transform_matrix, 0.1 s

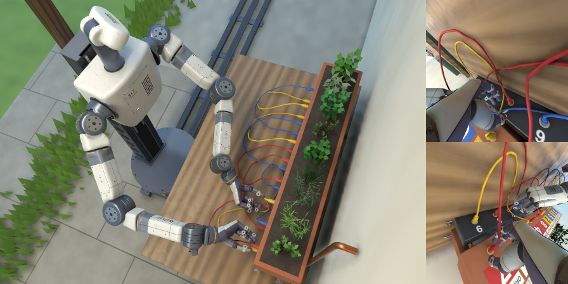R 773 -287 141, 99 3 -16, -11 83 -55, 27, tips 15 26 125, 24 68 125, 6 68 125, -10 41 66, -21 39 59. L 720 -108 70, 96 24 -16, -11 83 54, 26, tips 15 -26 125, 24 -67 125, 6 -68 125, -10 -40 66, -21 -39 59. Base. Camera 863 -447 1422, -30 32 -90, 86 51 -10
right matrix: -0.113 -0.113 0.987 0.773 -0.556 0.831 0.032 -0.287 -0.823 -0.545 -0.157 0.141; gripper: 0.027; thumb: 0.015 0.026 0.125; index: 0.024 0.068 0.125; middle: 0.006 0.068 0.125; ring: -0.010 0.041 0.066; little: -0.021 0.039 0.059
left matrix: -0.262 -0.114 0.958 0.720 0.503 0.831 0.236 -0.108 -0.823 0.544 -0.160 0.070; gripper: 0.026; thumb: 0.015 -0.026 0.125; index: 0.024 -0.067 0.125; middle: 0.006 -0.068 0.125; ring: -0.010 -0.040 0.066; little: -0.021 -0.039 0.059
base: 0.000 0.000 0.000

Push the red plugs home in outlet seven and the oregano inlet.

right matrix: -0.113 -0.113 0.987 0.761 -0.557 0.830 0.032 -0.287 -0.823 -0.546 -0.157 0.152; index: 0.023 0.068 0.125; middle: 0.007 0.067 0.125; ring: -0.010 0.040 0.066
left matrix: -0.262 -0.114 0.958 0.720 0.503 0.831 0.236 -0.108 -0.823 0.544 -0.161 0.069; thumb: 0.015 -0.027 0.125; middle: 0.006 -0.067 0.125; little: -0.022 -0.039 0.059
